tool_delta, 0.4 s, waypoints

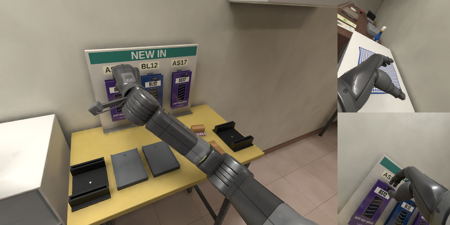R -162 242 537, -33 57 75, -24 -82 52, 15, tips 15 31 125, 24 62 126, 6 62 126, -10 40 66, -22 39 59. L -515 281 285, -39 18 90, 92 -1 40, 96, tips 15 12 123, 21 -105 124, 4 -106 126, -13 -107 122, -28 -105 102. Base. Head -24 29. Camera 501, 2 56 83, 100 -4 0

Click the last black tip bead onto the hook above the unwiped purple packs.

R500500500500500500485t500509500i500489500m500490500r500500500l500500500 L500500500500500500499t500500500i500499500m500500500l500500500 B500500500
